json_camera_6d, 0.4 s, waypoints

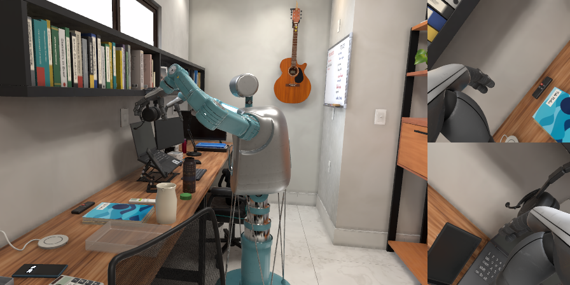R -250 -140 1922, -2 99 15, -99 -5 16, 96, tips 15 -12 123, 21 106 124, 4 106 125. L -273 -112 1397, -15 98 9, 94 17 -29, 96, tips 15 23 117, 21 -116 118, 4 -118 118. Camera 1344, 2 -99 -15
{"right": {"position": [-0.250, -0.140, 1.922], "rotation": [-0.161, 0.146, -0.976, -0.987, -0.046, 0.156], "gripper": 0.096, "thumb": [0.015, -0.012, 0.123], "index": [0.021, 0.106, 0.124], "middle": [0.004, 0.106, 0.125]}, "left": {"position": [-0.273, -0.112, 1.397], "rotation": [0.304, -0.044, 0.952, 0.940, 0.174, -0.292], "gripper": 0.096, "thumb": [0.015, 0.023, 0.117], "index": [0.021, -0.116, 0.118], "middle": [0.004, -0.118, 0.118]}}

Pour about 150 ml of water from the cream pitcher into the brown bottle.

{"right": {"position": [-0.250, -0.140, 1.922], "rotation": [-0.160, 0.147, -0.976, -0.987, -0.047, 0.155], "gripper": 0.096, "thumb": [0.015, -0.012, 0.123], "index": [0.021, 0.106, 0.124], "middle": [0.004, 0.106, 0.125]}, "left": {"position": [-0.281, -0.063, 1.419], "rotation": [0.468, 0.129, 0.874, 0.809, 0.336, -0.482], "gripper": 0.096, "thumb": [0.015, 0.015, 0.120], "index": [0.021, -0.111, 0.119], "middle": [0.004, -0.113, 0.120]}}
